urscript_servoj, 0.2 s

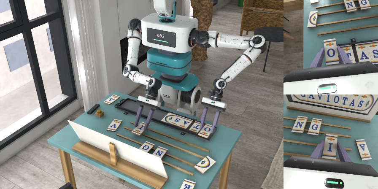R joints 40 -11 -61 75 -5 -85 62, 552 97 52, 64 0 -77, -1 -100 0, 54. L joints 32 99 -70 126 40 -32 58, 389 428 54, 53 -1 -85, -1 -100 0, 54. Torso joints 398. Base. Camera 1757 925 1168, -71 -48 -52, -54 84 -4
servoj([0.6964, -0.1918, -1.0643, 1.3127, -0.0951, -1.4840, 1.0854]) # right
rq_move(147) # right
servoj([0.5608, 1.7199, -1.2245, 2.1923, 0.6916, -0.5653, 1.0116]) # left
rq_move(147) # left
set_torso([0.398])
set_base([0.000, 0.000, 0.0000])

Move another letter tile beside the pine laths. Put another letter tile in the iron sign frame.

servoj([0.6981, -0.1932, -1.0625, 1.3038, -0.0931, -1.4775, 1.0844]) # right
rq_move(165) # right
servoj([0.5607, 1.7134, -1.2209, 2.1869, 0.6984, -0.5691, 1.0046]) # left
rq_move(165) # left
set_base([-0.027, 0.000, -0.0016])
